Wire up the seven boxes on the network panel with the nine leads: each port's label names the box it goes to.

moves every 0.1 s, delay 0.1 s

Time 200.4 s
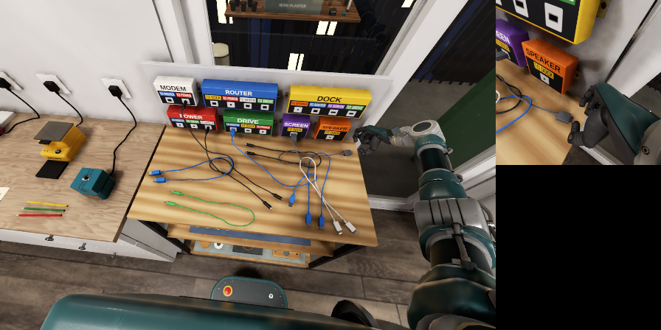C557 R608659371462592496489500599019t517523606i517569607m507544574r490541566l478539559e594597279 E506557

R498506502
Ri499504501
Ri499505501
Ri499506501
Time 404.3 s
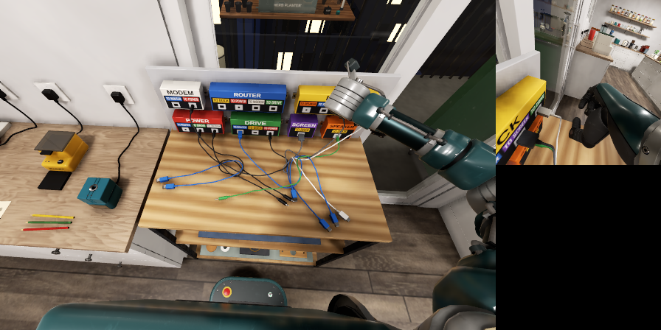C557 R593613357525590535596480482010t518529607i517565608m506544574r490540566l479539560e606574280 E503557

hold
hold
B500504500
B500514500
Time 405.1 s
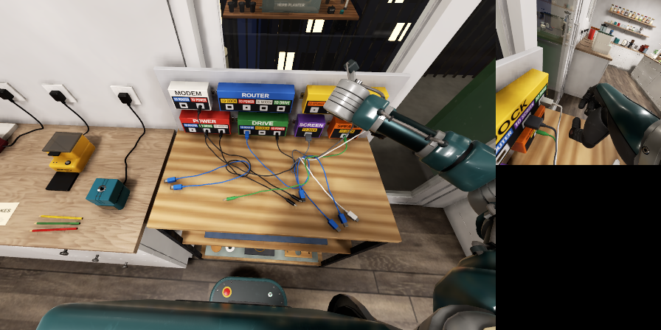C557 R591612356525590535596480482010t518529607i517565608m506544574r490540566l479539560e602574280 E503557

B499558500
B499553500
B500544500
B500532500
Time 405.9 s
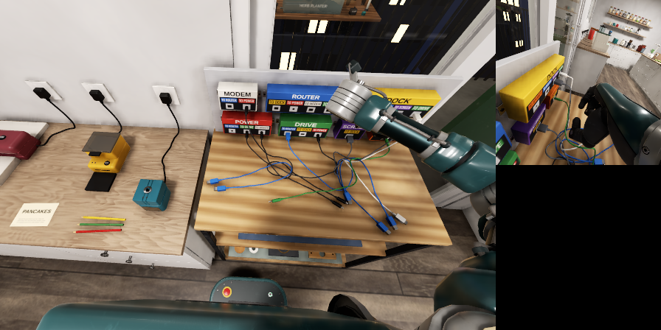C557 R593612355525590535596480482010t518529607i517565608m506544574r490540566l479539560e608574279 E503557

hold
hold
hold
hold
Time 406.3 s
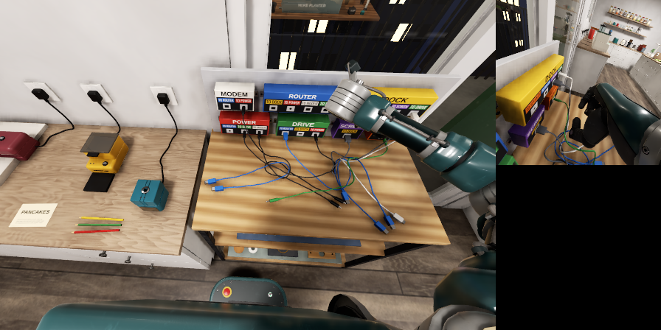C557 R592612356525590535596480482010t518529607i517565608m506544574r490540566l479539560e607574279 E503557

hold
hold
R502502493500498500500t500496500i500504500
R505505488500495500500
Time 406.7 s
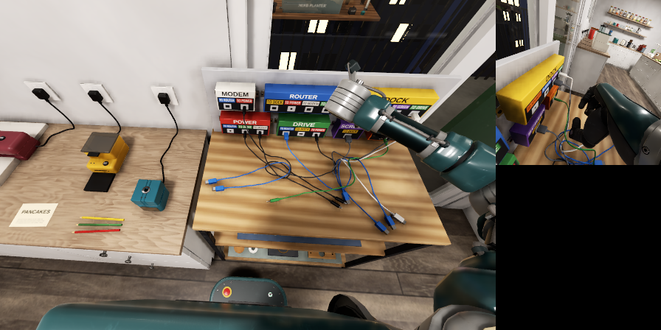C557 R593613355525590535596480483011t518529607i517565608m506544574r490540566l479539560e608574278 E503557

R507505487500490500500
R507504488500485501500
R506504489500482501500
R506504490499482501500
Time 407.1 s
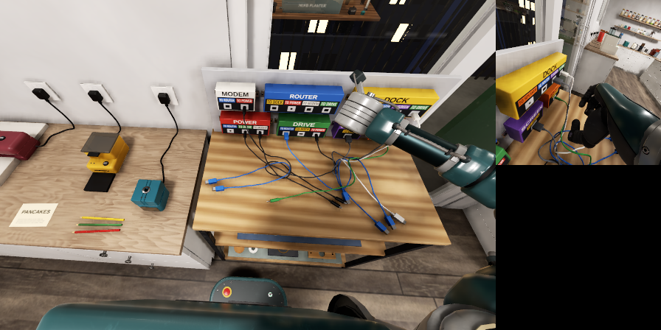C557 R596615350518590539598481500016t518525607i517569608m506544574r490540566l479539560e615571267 E503557

R505504491499481501500
R505504491500481501500
R506504490500481501500
R506504490499481501500
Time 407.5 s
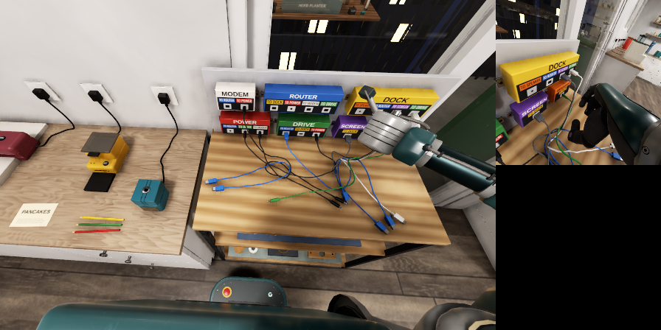C557 R598617347505591541594482528016t518525607i517569608m506544574r490540566l479539560e620566252 E503557

R506504491499481501500
R505503491500481500500
R505503491500481500500
R505503491499482501500
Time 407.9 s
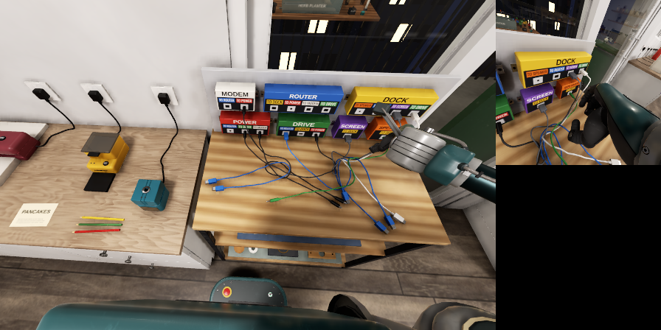C557 R600619343493592539583483554016t518525607i517569608m506544574r490540566l479539560e623559240 E503557

R506504491499482501500
R506504492500481501500
R506504492499481501500
R505504491499481500500
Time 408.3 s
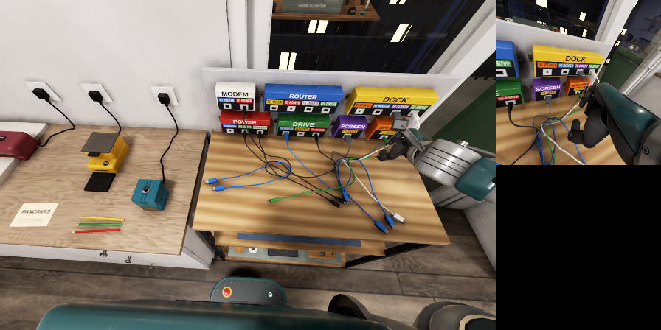C557 R602621340482592534564485575016t518525607i517569608m506544574r490540566l479539560e623553231 E503557

R505504492499481500500
R504504492499481500500
R504503492499483500500
R504503493500485500500
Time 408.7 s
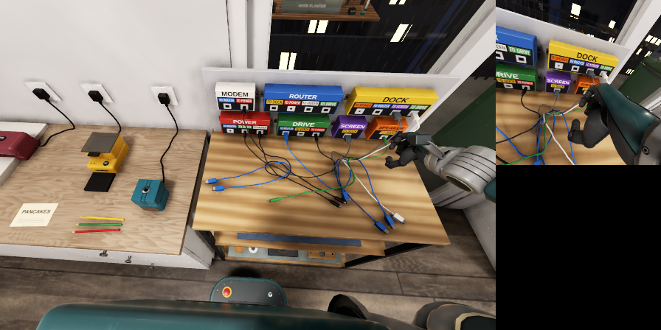C557 R604624336473593526541487590016t518525607i517569608m506544574r490540566l479539560e623550227 E503557

R503503494500485500500
R502503494499486500500
R501503494499487500500
R501503493500486500500
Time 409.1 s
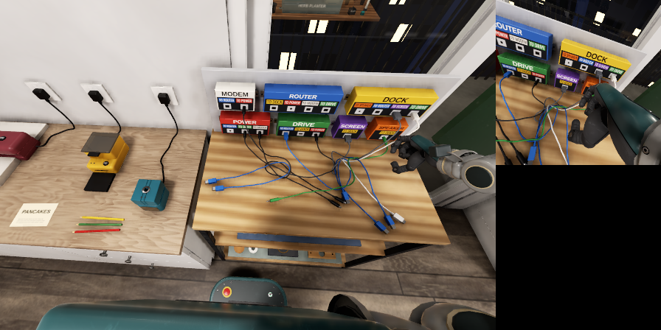C557 R607625333469593519522488597016t518525607i517569608m506544574r490540566l479539560e623549226 E503557

R501503493500484499500
R502502493500482499500
R502503493499481500500
R503503493499480500500
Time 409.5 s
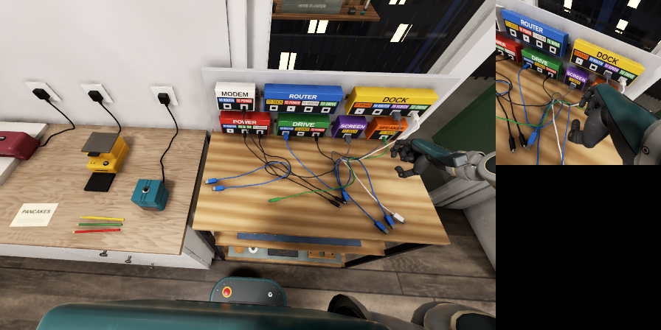C557 R609627330466593510498488599016t518525607i517569608m506544574r490540566l479539560e623551228 E503557

R503503492500480499500
R503503492500481499500
R503504492499481499500
R504504492499481499500
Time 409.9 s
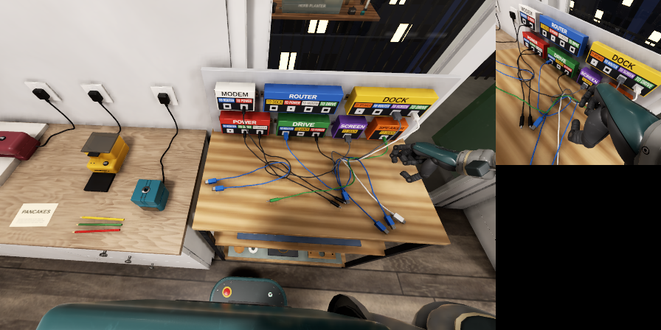C557 R610629327465594500473490596016t518525607i517569608m506544574r490540566l479539560e623554231 E503557

R504504492500481499500
R504504492500481499500
R503505492499481499500
R503505492499481499500
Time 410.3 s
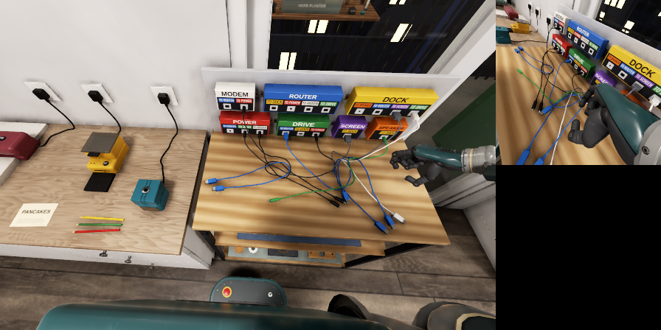C557 R613631323468594489443491582016t518525607i517569608m506544574r490540566l479539560e623559239 E503557

R503504492500481498500
R504504491500481498500
R503504491499482499500
R503505492499482499500
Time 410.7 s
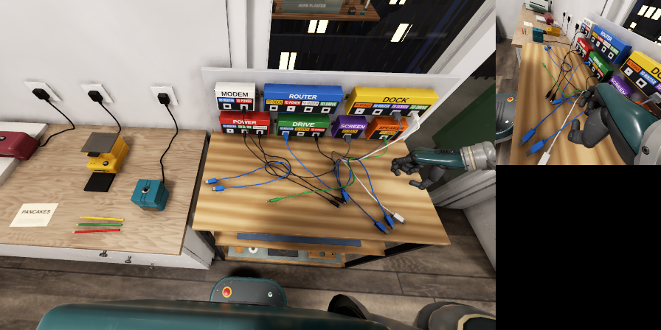C557 R615634319475595480422493562016t518525607i517569608m506544574r490540566l479539560e622564246 E503557

R503505492500481498500
R503505491500481498500
R503505491500481499500
R503505492500481499500
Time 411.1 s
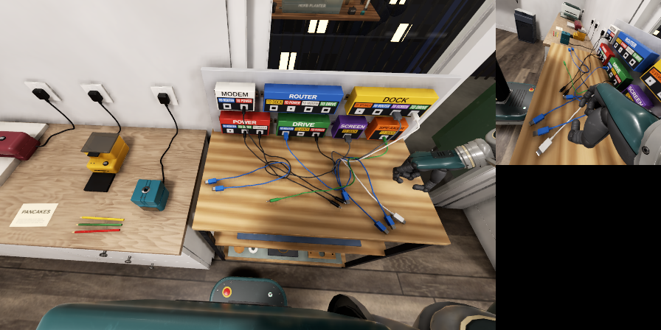C557 R617636316482595474409495542016t518525607i517569608m506544574r490540566l479539560e620566250 E503557

R502505492500481499500
R502505491500481498500e495501515
R502505491500481498500e495499513
R503505491501482499500e496502513
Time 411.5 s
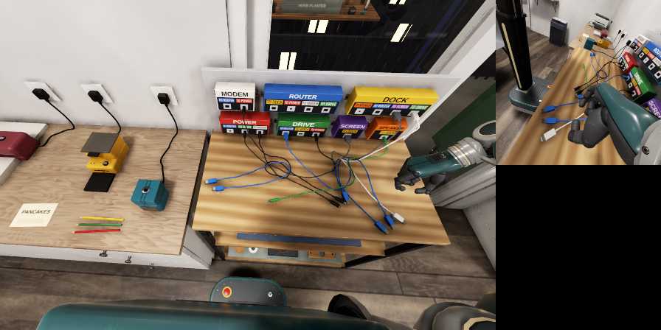C557 R619639312493595470401496510016t518525607i517569608m506544574r490540566l479539560e618568258 E503557

R503506491501482499500
R503505492500481499500
R502506492500481499500
R501507492501481499500
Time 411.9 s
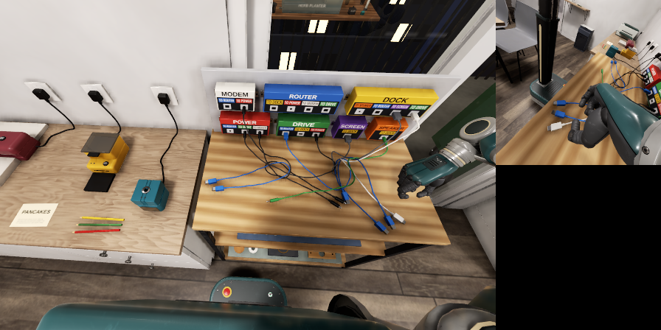C557 R621641309503595470402497482016t518525607i517569608m506544574r490540566l479539560e617569261 E503557

R501507491501481499500
R502507492501481499500
R501508493501482499500
R501508494501482499500
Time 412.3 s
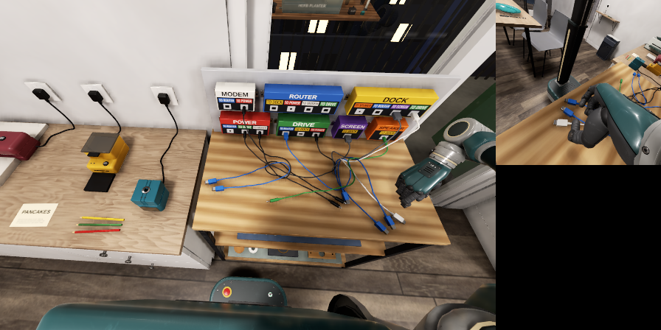C557 R623645306512596474411499455016t518525607i517569608m506544574r490540566l479539560e617570262 E503557

R500509495501482499500
R500510496501483499500
R499512496501486499500
R499514497500490500500
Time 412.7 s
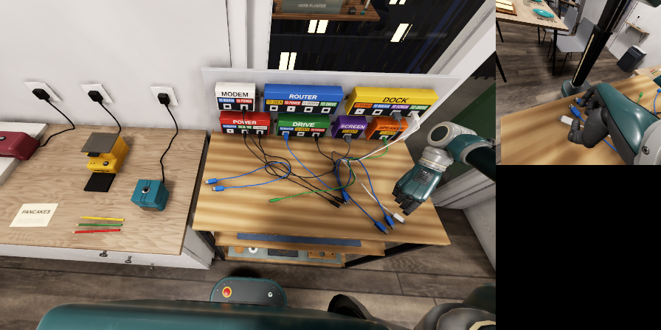C557 R624650304519596479426501433016t518525607i517569608m506544574r490540566l479539560e616571262 E503557

R499516498500495500500
R499515499e496504508
R499510499e497503507
R499505499
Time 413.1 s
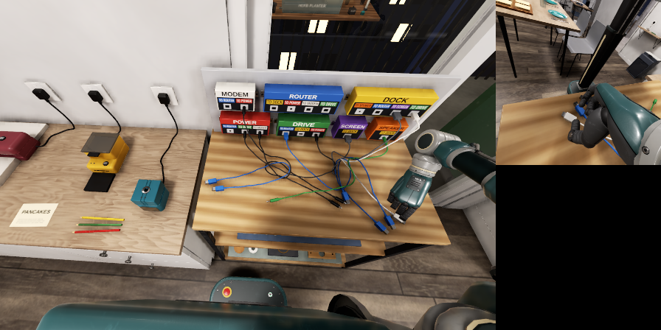C557 R624656304521596480430500428016t518525607i517569608m506544574r490540566l479539560e615573265 E503557

R499502499
hold
R499500499
hold
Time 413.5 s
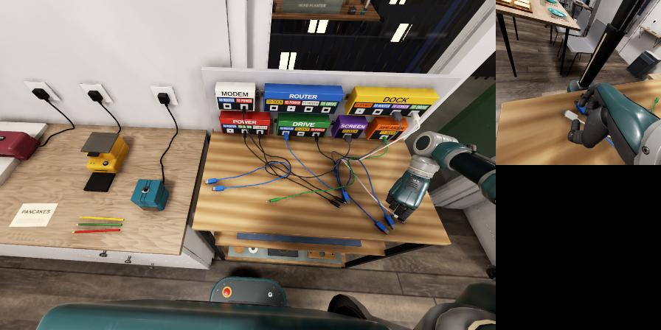C557 R624657304521596481430501428016t518525607i517569608m506544574r490540566l479539560e614574265 E503557

hold
hold
R501502496501499501500
R503505493502498502500
R504507490504496504500
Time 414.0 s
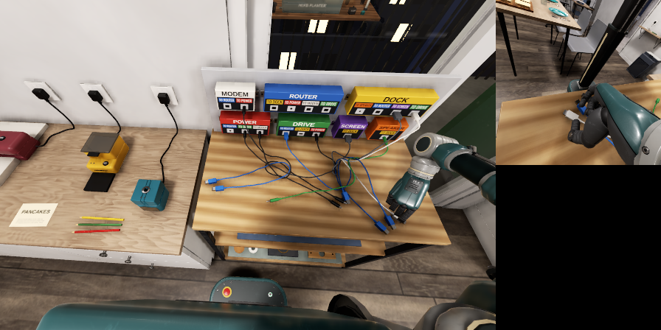C557 R625659303520596482431501427016t518525607i517569608m506544574r490540566l479539560e615574264 E503557

R504507490505494506500
R504507491504495505500
R503506493502497503500
R501503496
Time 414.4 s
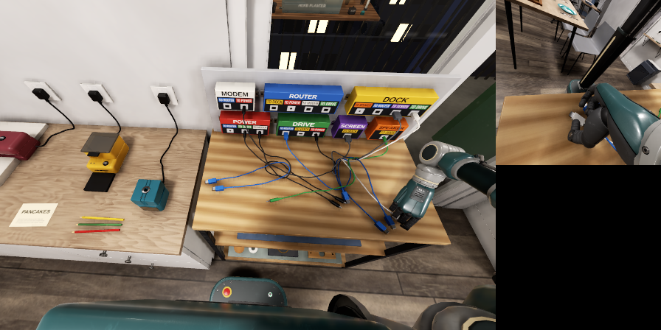C557 R626662300514598489437500423016t518525607i517569608m506544574r490540566l479539560e616574261 E503557

hold
R499499499
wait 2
R499501499
R499503499
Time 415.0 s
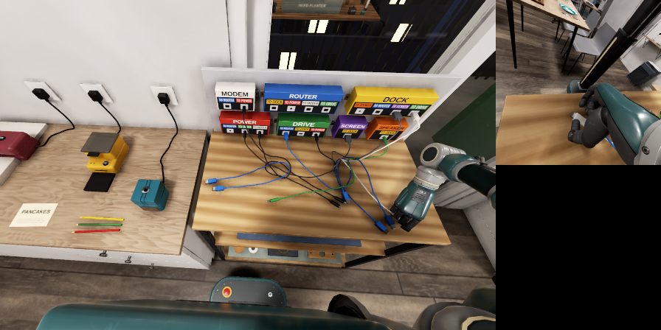C557 R627663300514598489437500423016t518525607i517569608m506544574r490540566l479539560e616574261 E503557

R499504499
R499503499
R499503499
R499503499501500500500
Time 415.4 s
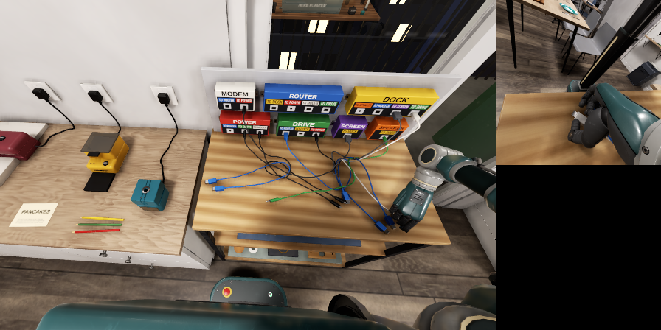C557 R627665300514598489437500423016t518525607i517569608m506544574r490540566l479539560e616575261 E503557

R499503499
R499503499
R499504499
R499503499
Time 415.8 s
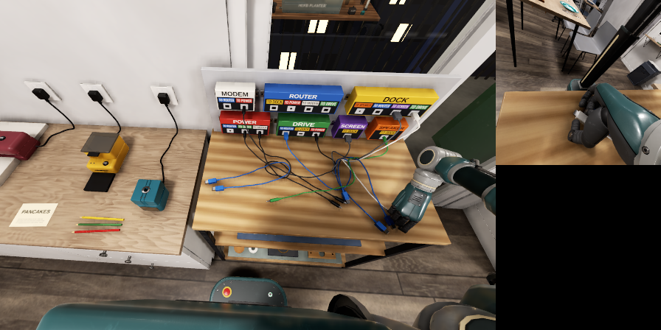C557 R627666300514598489437500423016t518525607i517569608m506544574r490540566l479539560e615576262 E503557

hold
R499500499
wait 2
R499499505499499499500
R500499511498498497500
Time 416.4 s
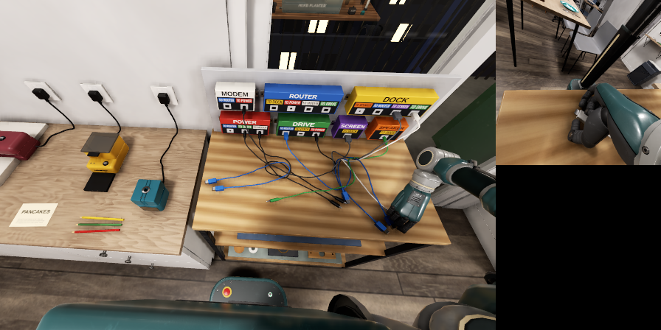C557 R627667300514598489437500422016t518525607i517569608m506544574r490540566l479539560e614577263 E503557

R501499513498497497500
R502499512498497497500
R502499509498498497500
R501499506499499498500
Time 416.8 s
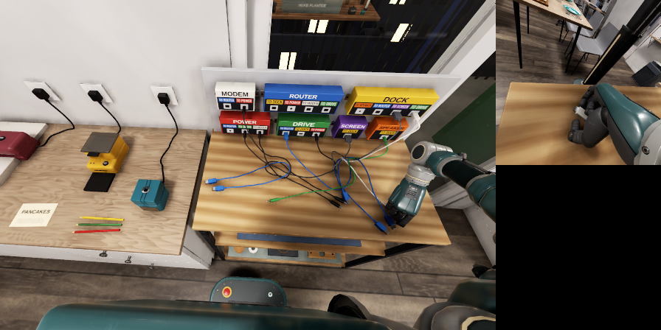C557 R628667305518597486440500420016t518525607i517569608m506544574r490540566l479539560e611579269 E503557

hold
R500499500
hold
hold
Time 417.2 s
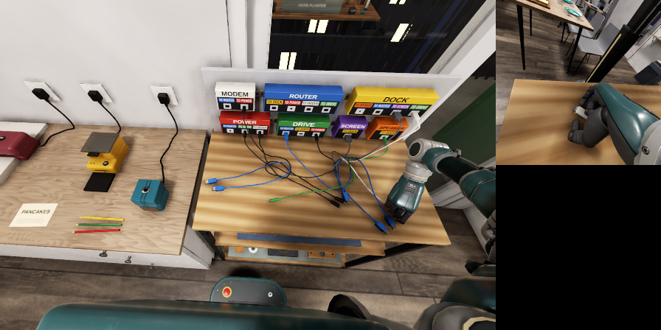C557 R629667307519597486440500420016t518525607i517569608m506544574r490540566l479539560e610580271 E503557

hold
R494499501499501498500
R489499503498503496500
R488499505497504495500
